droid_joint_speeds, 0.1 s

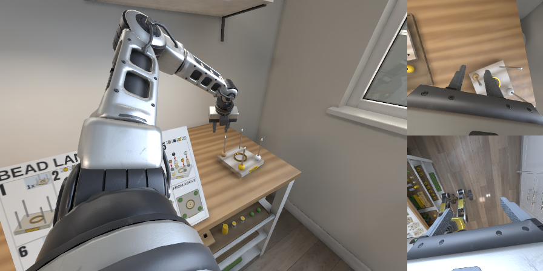R joints 6 138 20 91 -38 109 -163, 305 -352 446, 0 0 -100, 0 -100 0, 110. L joints -22 128 -8 92 -77 51 76, 428 567 160, 17 37 -91, 90 -43 0, 42. Torso joints 368. Base. Head 62 30. Camera 83 80 466, 41 77 -50, 88 -47 0

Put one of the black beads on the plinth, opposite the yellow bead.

[0.01, 0.00, 0.00, 0.01, 0.00, 0.00, 0.00, 0.00, 0.48, -0.07, -0.70, 0.12, -0.01, 0.08, 0.74, 0.62, 0.000, 0.000, 0.000, 0.00, 0.00, 0.00]
